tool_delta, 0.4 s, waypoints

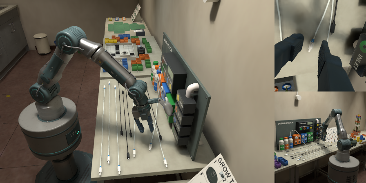R 74 752 759, 28 96 -6, 95 -28 -11, 34. Base. Camera 849, 0 56 83, 100 -1 0

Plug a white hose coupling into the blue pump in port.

R481502546498501507500 B500500500
